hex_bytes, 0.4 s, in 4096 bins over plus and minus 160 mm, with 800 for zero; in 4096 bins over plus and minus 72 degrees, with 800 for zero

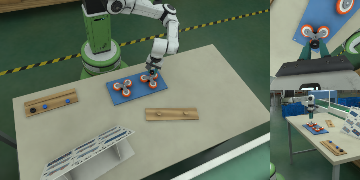R 186 923 710, 0 100 0, -92 0 39, 31. Base. Camera 1041, 7 85 52, 100 -8 0

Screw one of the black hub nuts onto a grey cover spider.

801800843800800800FFE800800800
